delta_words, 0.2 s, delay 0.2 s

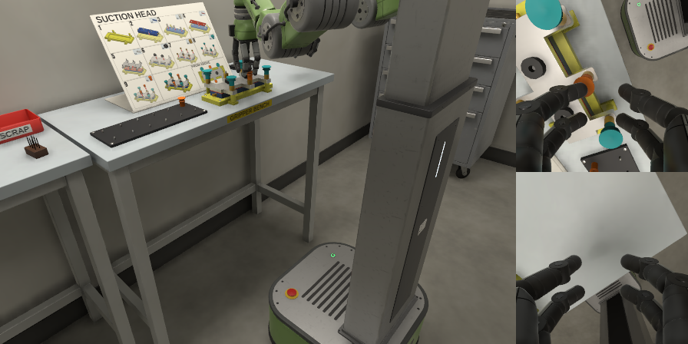R 154 303 1372, 0 100 0, 98 0 18, 40, tips 19 -28 147, 18 28 147, -18 28 146, -18 -28 147. L -42 299 1136, 0 100 2, 37 2 -93, 31, tips 18 24 147, 18 -23 146, -18 -24 146, -18 24 147. Base. Camera 1258, -1 51 86, 100 2 0

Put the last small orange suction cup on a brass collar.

R right 0 tipaway 0 open 1t500499500i500501500m500500500r500500500 L left 43 up 24 near 14 tipnear 1 open 4t500501500i500497501m500499500r500501500 B500500500
